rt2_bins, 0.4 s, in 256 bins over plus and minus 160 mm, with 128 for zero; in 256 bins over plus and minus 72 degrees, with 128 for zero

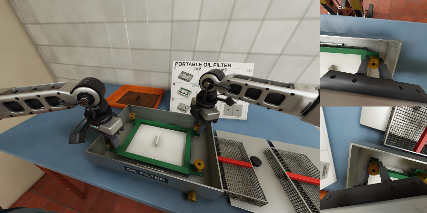R 473 -21 69, 0 0 -100, -85 -53 0, 28. L 293 272 68, 0 0 -100, 8 100 0, 27. Base. Head 19 36. Camera 123 28 403, 77 26 -58, 32 -95 0

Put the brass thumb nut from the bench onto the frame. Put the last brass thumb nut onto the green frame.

0 128 128 128 128 128 43 213 128 127 128 128 128 44 255 128 128 128 128 128
